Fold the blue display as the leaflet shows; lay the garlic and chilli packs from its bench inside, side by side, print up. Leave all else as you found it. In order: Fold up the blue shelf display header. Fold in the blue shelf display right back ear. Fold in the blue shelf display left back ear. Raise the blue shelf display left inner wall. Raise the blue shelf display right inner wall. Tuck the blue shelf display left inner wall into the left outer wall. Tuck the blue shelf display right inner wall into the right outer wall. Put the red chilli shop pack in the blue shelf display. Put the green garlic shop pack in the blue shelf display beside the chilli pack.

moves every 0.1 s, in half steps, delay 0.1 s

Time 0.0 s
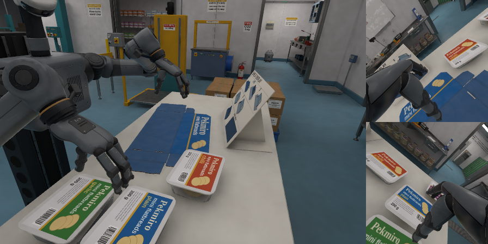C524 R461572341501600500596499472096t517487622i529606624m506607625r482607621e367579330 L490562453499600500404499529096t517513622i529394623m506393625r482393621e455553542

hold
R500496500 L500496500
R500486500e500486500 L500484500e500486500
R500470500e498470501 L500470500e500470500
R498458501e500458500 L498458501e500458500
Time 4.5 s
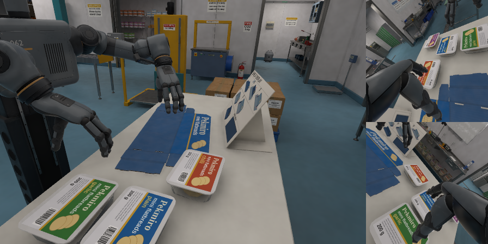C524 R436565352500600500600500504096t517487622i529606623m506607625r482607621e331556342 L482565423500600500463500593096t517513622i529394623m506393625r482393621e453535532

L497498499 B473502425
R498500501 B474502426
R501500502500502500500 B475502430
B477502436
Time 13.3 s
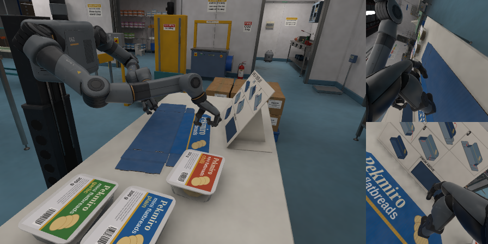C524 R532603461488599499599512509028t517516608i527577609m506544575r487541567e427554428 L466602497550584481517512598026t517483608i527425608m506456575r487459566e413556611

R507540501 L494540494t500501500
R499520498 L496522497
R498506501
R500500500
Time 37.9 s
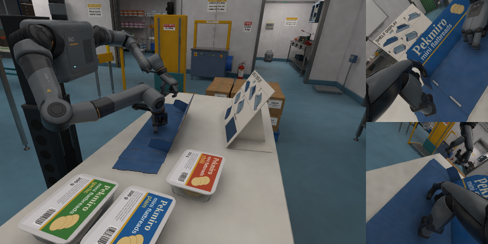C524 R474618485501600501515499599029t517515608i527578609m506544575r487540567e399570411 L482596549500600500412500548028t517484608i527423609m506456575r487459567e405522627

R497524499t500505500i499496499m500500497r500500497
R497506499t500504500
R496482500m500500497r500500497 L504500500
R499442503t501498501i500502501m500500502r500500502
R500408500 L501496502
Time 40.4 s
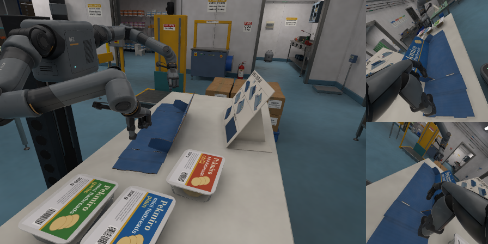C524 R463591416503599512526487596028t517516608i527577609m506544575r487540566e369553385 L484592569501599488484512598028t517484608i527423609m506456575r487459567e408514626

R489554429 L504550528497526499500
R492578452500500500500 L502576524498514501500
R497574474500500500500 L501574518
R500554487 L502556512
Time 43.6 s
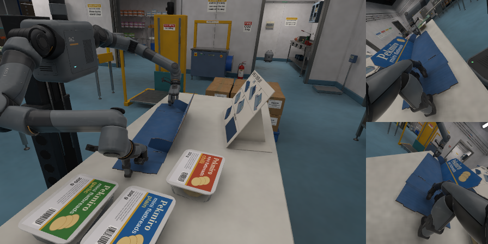C524 R462618407504599512528487595029t517515608i527577609m506544575r487540566e371561391 L485618572500599487501513599029t517485608i527423609m506456575r487459567e415532621

R501502506 Lt500500501
hold
Rt500502499
R501502506 L499504494t500499500
R503494510 L499496489
R503482514 L499486485
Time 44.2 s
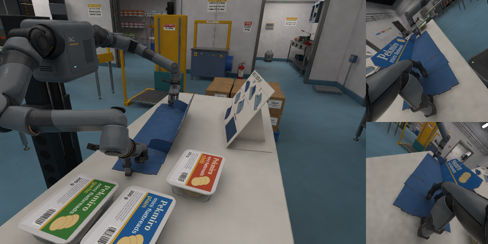C524 R462618407504599512528487595029t517514608i527577609m506544575r487540566e371561391 L485618571500599487501513599030t517486608i527423609m506456575r487459567e415531621

R502470517 L498472483t501497499
R501464518t501504498 L498462483
R502464521t501505497 L496462480t501494497
R502468521t501506497 L496468475
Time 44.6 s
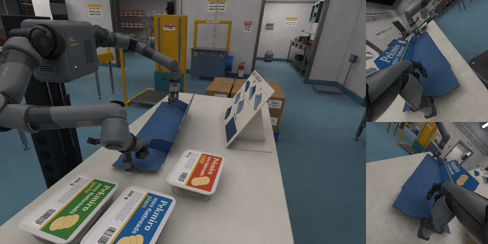C524 R462611409504599512528487595031t517513609i527577609m506544575r487540566e370559389 L485612570500599487501513599032t517488610i527423609m506456575r487459567e414528623

R502482517t501506497 L496482480t501493496
Rt501505497
R501500502t500499500 Lt500501500
hold
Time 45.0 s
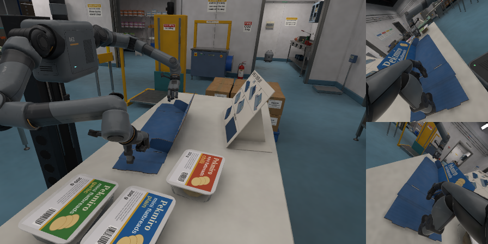C524 R463608411504599513528487595025t518519606i527577609m506544575r487540566e370559389 L484609567500599486501514599025t518481606i527423609m506456575r487459567e414527623

Rt500497501
Rt500498501
hold
R498500501
hold
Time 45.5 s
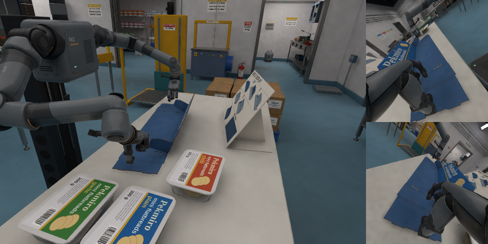C524 R463608411504599513528486595028t517516608i527577609m506544575r487540566e370559389 L484609567500599486501514599028t517484607i527423609m506456575r487459567e414527623

hold
hold
R496508480 L502506517
R493518463 L505516534499500498500
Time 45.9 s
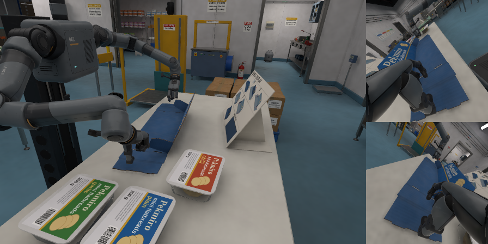C524 R462608411504599513528486595028t517516608i527577609m506544575r487540566e369559389 L484609568500599486501514599028t517484607i527423609m506456575r487459567e413527623

R494534464501500502500 L506534533e504514495
R497544477 L503544523e511520492
R500538496 L500538504
R504524512 L499524489
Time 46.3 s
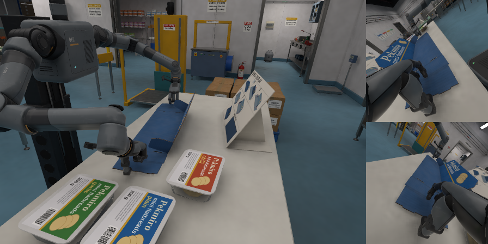C524 R461616404503599514528486595028t517516608i527577609m506544575r487540566e370560390 L485616574500599486501514599028t517484607i527423609m506456575r487459567e414530622

R503510519 L497512481
R502504520 L496504480
R501502515 L496504484
Lt500499500
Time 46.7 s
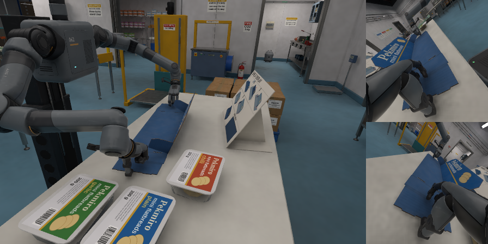C524 R462618407504599512528487595030t517514608i527577609m506544575r487540566e371561391 L485618571501599487501513599030t517486608i527423609m506456575r487459567e415531621

Rt501503499 Lt501498500
hold
R501502511t501504499 L499504489
R502494512t501505498 L498496488t501497499
R502484512 L497486486t501496499
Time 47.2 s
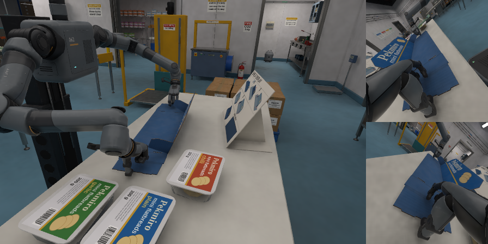C524 R462617407503599512528487595031t517513609i527577609m506544575r487540566e371561391 L485618571501599487501513599031t517487609i527423609m506456575r487459567e415531622

R501474515t501506497 L496476484
R500474516 L495472482t501494498
R501484515t501506497 L495482482t501493497
R500496513t501506497
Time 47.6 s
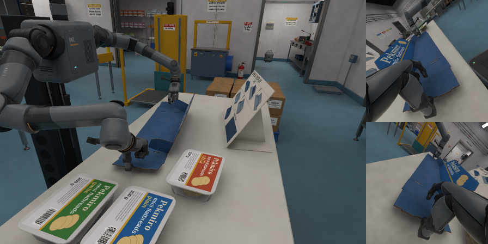C524 R462612408504599512528487595029t517514609i527577609m506544575r487540566e370560390 L485613570501599487501513599032t516488609i527423609m506456575r487459567e414528623

Rt502506497 Lt502492496
hold
R500500513t502506497 L498498483t502492496
R502494517 L496490480t502493496
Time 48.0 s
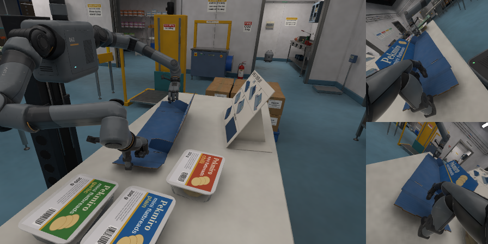C524 R462612408504599512528488595028t517515608i527577609m506544575r487540566e370560390 L485613571501599487501513599029t517485609i527423609m506456575r487459567e414528623

R502486520t502506497 L496484475t502493496
R503484523 L495482473t502494496
R502488521 L495486473
R502496520 L495496478
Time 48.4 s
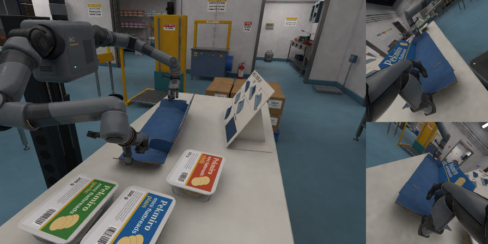C524 R462608410504599513528487595025t518519606i527577609m506544575r487540566e370559389 L485609568501599486502514599024t518480606i527423609m506456575r487459567e413526623

R502496504t499498501 L501498497t499504501
Rt499495502 Lt498506503
hold
hold
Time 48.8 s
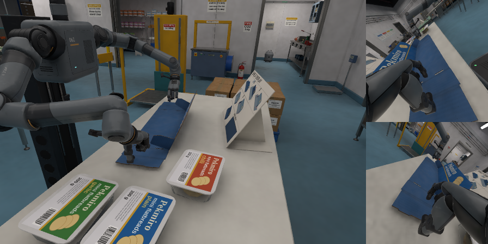C524 R463608412504599513528486595027t518517607i527577609m506544575r487540566e370560389 L484609567500599486501514599027t517483607i527423609m506456575r487459567e413526623

hold
hold
R500502500
hold
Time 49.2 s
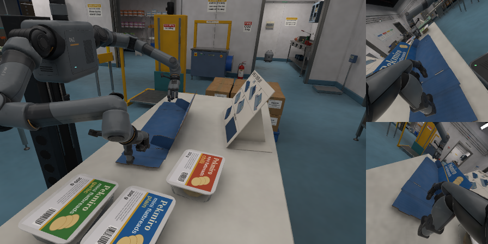C524 R463608411504599513528486595028t518516607i527577609m506544575r487540566e370560389 L484609567500599486501514599028t517484608i527423609m506456575r487459567e413526623

R500500500
hold
hold
R500490521497500499500 L502496508498502501500
R500478546494500501500 L508492519494502501500
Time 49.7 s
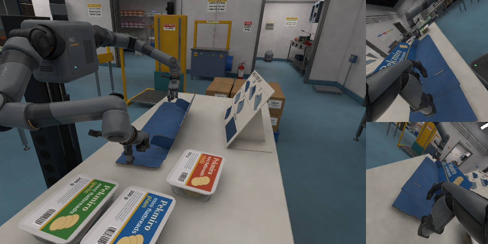C524 R463608412504599513528486595028t518516607i527577609m506544575r487540566e370560389 L484609567500599486501514599028t517484608i527423609m506456575r487459567e413526623

R499470566490498503500 L511490528491504500500
R499464578488496502500 L511490533491506500500
R500464584488496502500 L511492533489506501500
R502470583488496504500 L513494532489504501500
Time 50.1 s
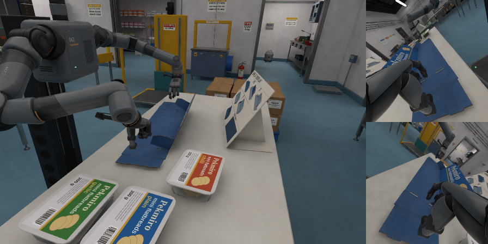C524 R463600429502600504526496596028t518516607i527577609m506544575r487540566e371559389 L487606573499598478505522597028t517484608i527423609m506456575r487459567e414528622

R509490584493496504500 L510500527489504501500
R515510583498494501500 L506506524489504501500e513512491
R518522584502494499500 L502514521490504503500
R520528583502494499500 L503514519489504501500
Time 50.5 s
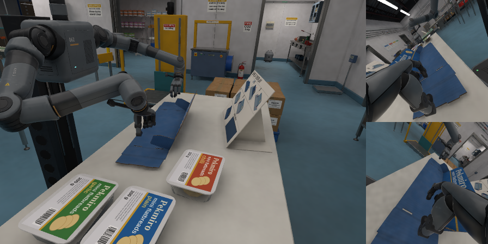C524 R465600444500600501523499597028t518516607i527577609m506544575r487540566e378561391 L488607578498596472507529596028t517484608i527423609m506456575r487459567e416531621

R521530580504494498500 L501516515489504501500
R519530576504492498500 L500516516489504501500
R514534559 L499518512494504501500
R508538536 L499520507496502500500
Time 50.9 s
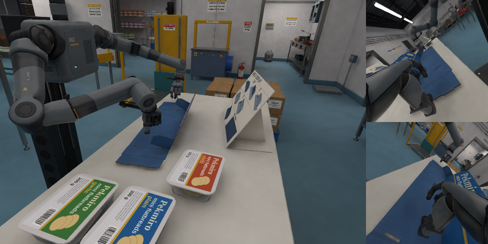C524 R469608463500600502518498598028t518516607i527577609m506544575r487540566e388567400 L489611582496593464510536593028t517484608i527423609m506456575r487459567e419537618

R504544516501498497500 L498522501
R500546504 L499522498
R498544501 L501522497
R500538500 L501520497
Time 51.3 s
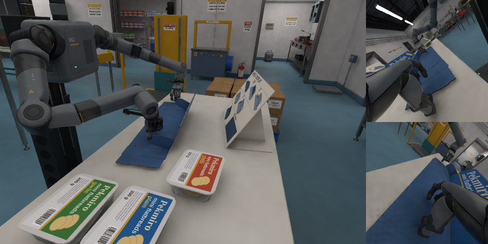C524 R470617465501600503517497599028t518516607i527577609m506544575r487540566e388569402 L489615582496593463511538592028t517484608i527423609m506456575r487459567e420539616

R500524500 L498512492
R497522499501500502500t499499501 L497510486
R500522500 L500510479t501500500
R500524500t499498501 L498510476
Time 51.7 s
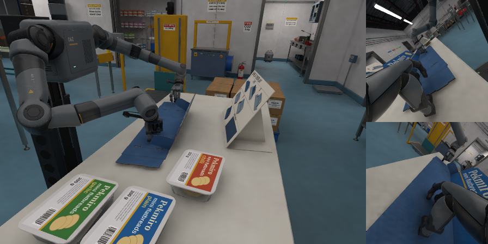C524 R470618465501600502517498598027t518517607i527577609m506544575r487540566e388569403 L488616580497593464511536593029t517485608i527423609m506456575r487459567e420540616

L497510477
L497510477
Lt502498499
Rt499498501 L498510480t503497499
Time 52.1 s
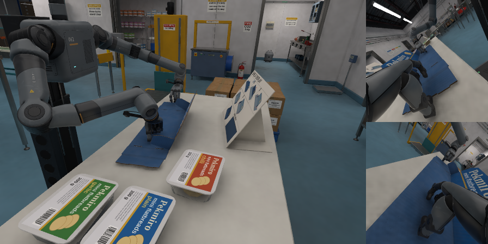C524 R470618465501600501517498599027t518516607i527576609m506544575r487540566e388569403 L488616578497593465511535593031t516487608i527423609m506456575r487459567e419540616

Ri500501501 L498510480
Lt504496499
Rt498498501i500502501
L498500480t504495499
L498490480
Rt498499501 L498478479t503494498
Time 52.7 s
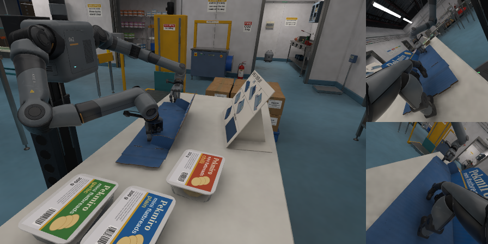C524 R470618465501600501517499599028t518515608i527576609m506544575r487540566e388569403 L488615578497593464510536593031t518487609i527423609m506456575r487459567e419539617

Ri500502501 L498470476496502502500e498482508
L497472474t502493497e499482507
L499478473
Ri500502501 L498492476t501495498
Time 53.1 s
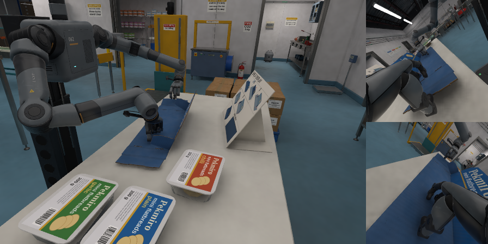C524 R470618465501600501517498598028t518515608i527577609m506544575r487540566e388569403 L487609577497593464511536593028t519484607i527423609m506456575r487459567e418536618

Rt497499502
Lt500497499
Lt500498500
Ri500502501 Lt500499500
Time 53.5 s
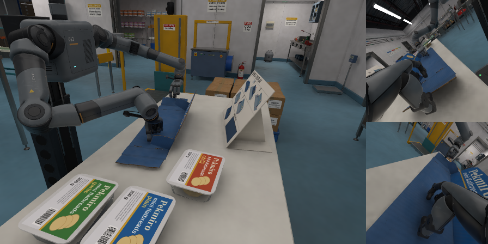C524 R470618465501600501517498598028t518515608i527577609m506544575r487540566e388569403 L487608576497593464511536593026t519482606i527423609m506456575r487459567e418535619

L501516493t499500501
L504528507
Ri500502501 L507534517t500500501
Rt497499502 L509530525
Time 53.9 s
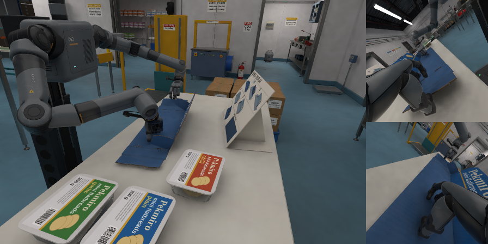C524 R470618465501600502517498598028t518516607i527577609m506544575r487540566e388569403 L488612579496593463511537592027t518483608i527423609m506456575r487459567e419537617

L508518523
R500526500 Lt499501500
L504502503t499502500
Rt497498502
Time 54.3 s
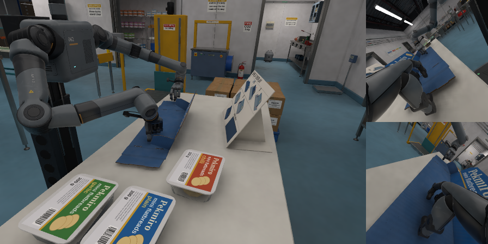C524 R470618465501600502518498598028t517516607i527578609m506544575r487540566e388569403 L488613581496593463511537592027t517483608i527423609m506456575r487459567e420539616

Lt500501500
Ri500501501
L504504500
L509506500
L511506499
hold
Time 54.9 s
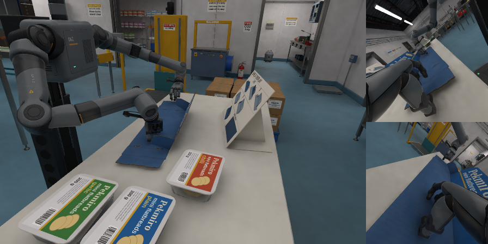C524 R470618465501600502517498598028t517516607i527577609m506544575r487540566e388569403 L488614582496593463511537592028t517484608i527423609m506456575r487459567e420539616

Rt496498503i500501501
R499526498 L505504497
hold
R500512500 L505506497507498501500
R500492500 L505508497516494500500
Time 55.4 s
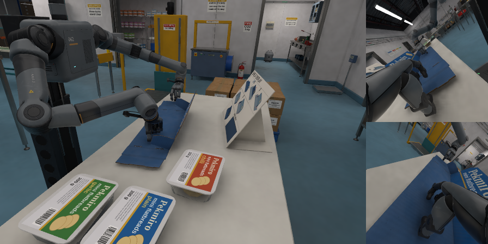C524 R469618465501600502517498598028t517516607i527577609m506544575r487540566e388569403 L489614582496593463511537592028t517484608i527423609m506456575r487459567e420539615

R502464495 L506510499525490500500
R500438491502500499500t500499500i500499499 L504510498530488497500
R491432471499502498500t503501498 L502506499526490497500e492470514
R481444440498506501500t503502498 L499504498515494499500
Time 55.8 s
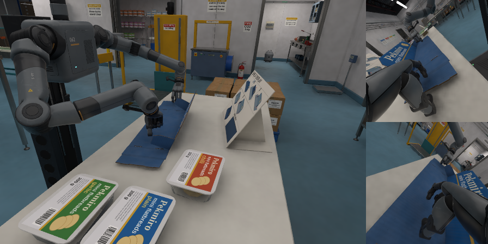C524 R469607462501600502518498598030t515514609i527577609m506544575r487540566e387566399 L490617582498599483504517598028t517484608i527423609m506456575r487459567e417534619

R479460420498508501500
R479468411498508501500t501501499 L502502499502500499500
R481474406501508502500 L500502500
R483480405503508501500
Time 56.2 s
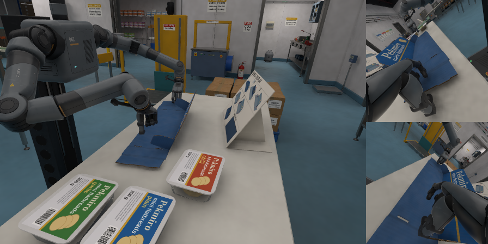C524 R465599443501600501524498597028t517516608i527577609m506544575r487540566e378560391 L490617582499599486503514599028t517484608i527423609m506456575r487459567e417533620

R486490403506506499500 L497504499
R491500400510504497500 L499506498
R494508401512504498500 L501506497
R497516402512506498500 L502504499
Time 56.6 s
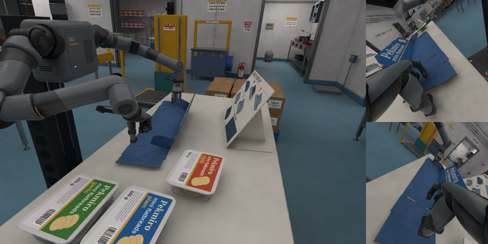C524 R462598422503600508528491596028t517516608i527577609m506544575r487540566e369556387 L490618581499599486503514599028t517484608i527423609m506456575r487459567e418533619

R497536424508504498500 L500504500
R498560454504502500500
R499570478
R500572491 L500502500
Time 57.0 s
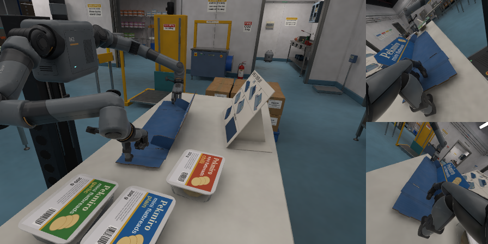C524 R462608411504599513530486594028t517516608i527577609m506544575r487540566e368558388 L490618581499599486503514599028t517484608i527423609m506456575r487459567e418533619

R500554504500500500500 L500502491
R503530519 L496504480
R503510519 L496504480
hold
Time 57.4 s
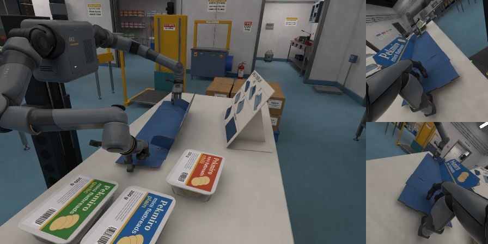C524 R462617413504599513530486594028t517516608i527577609m506544575r487540566e370562391 L489618578499599486503514599028t517484607i527423609m506456575r487459567e417533619

hold
hold
R503492505 L494494489
R503482510 L490482481500498500500
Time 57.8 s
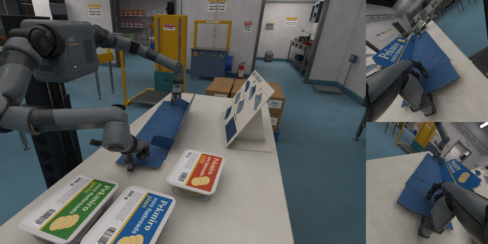C524 R463617413504599513530486594028t517516608i527577609m506544575r487540566e370562391 L489618578499599486503514599029t517485608i527423609m506456575r487459567e417533620

R503466514 L490462478
R502452521 L494450476
R504440528 L495440473
R506436536 L493434463e496460509
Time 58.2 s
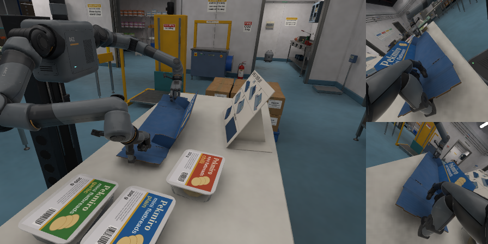C524 R463607417504599513530486594028t517515608i527577609m506544575r487540566e369560390 L487608572499599486502514599029t517485608i527423609m506456575r487459567e415527622

R508436548500500500500 L494434451
R511442558 L491442441
R512454569 L488454431
R513466575 L487466425
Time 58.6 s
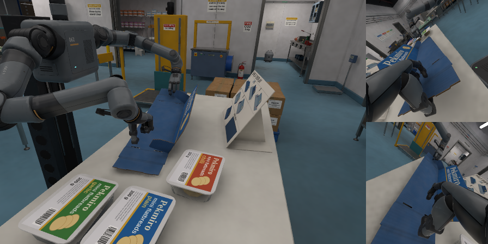C524 R465596428504599513530486594028t517516608i527577609m506544575r487540566e371558389 L486597562499599487502513599029t517484608i527423609m506456575r487459567e414521623

R513482579500500500500 L487480421
R513496579 L487494418
R512504569 L490504431e519508490
R509506554 L491508446
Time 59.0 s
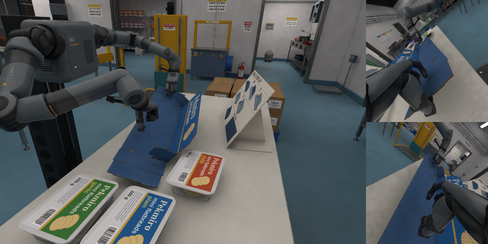C524 R468593445504599513530487595028t517516608i527577609m506544575r487540566e377560391 L483593545499599486502514599029t517484608i527423609m506456575r487459567e417522622

R503504530 L495504471
R501500511 L497500490
hold
hold
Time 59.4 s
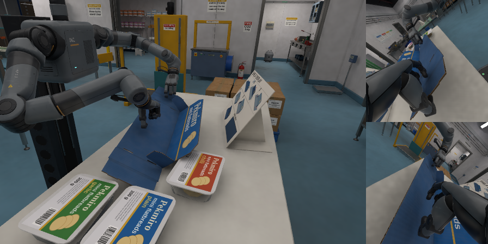C524 R469593450504599513530487594028t517516608i527577609m506544575r487540566e379562393 L482594540499599486502514599029t517484608i527423609m506456575r487459567e419523621

hold
hold
L498498501
L495498503
hold
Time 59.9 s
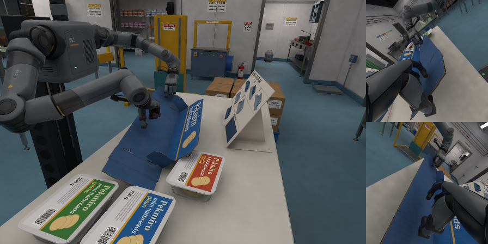C524 R469593450504599513530486594028t517516608i527577609m506544575r487540566e379562393 L482594540499599486502514599029t517484608i527423609m506456575r487459567e419522621

hold
hold
R498510501496496500500 L499502498
R496520502494490501500 L499506498
